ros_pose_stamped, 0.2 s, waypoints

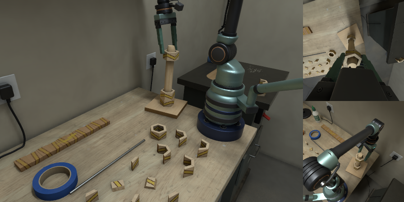R 178 -202 263, -14 16 -98, -89 -44 6, 55. Camera 380 682 494, -14 -88 -46, -99 14 3
pose: {position: {x: 0.1777, y: -0.2018, z: 0.2628}, orientation: {x: -0.843, y: 0.527, z: 0.105, w: 0.031}}
gripper: {position: 0.0555}

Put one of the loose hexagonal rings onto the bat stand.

pose: {position: {x: 0.1789, y: -0.2001, z: 0.2278}, orientation: {x: -0.843, y: 0.526, z: 0.106, w: 0.030}}
gripper: {position: 0.0460}
